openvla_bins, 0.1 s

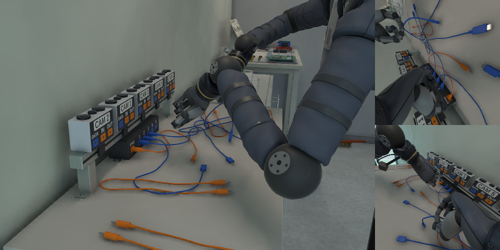R 116 -61 1112, 10 99 -11, -93 5 -36, 0, tips 17 39 108, 19 51 109, 6 45 64, -10 42 57, -22 41 52. L -38 7 973, -77 62 13, -15 3 -99, 12, tips 18 -28 106, 18 -66 108, 6 -44 74, -10 -40 66, -21 -39 60. Base. Camera 397, 1 -95 -31

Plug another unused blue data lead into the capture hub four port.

129 131 127 128 127 128 0 128 128 128 128 128 128 128 128 128 128 128 128 128 128 128 128 128 128 128 128 128 31 128 128 128 128 128 128 128 128 128 128 128 128 128 128 128 128 128 128
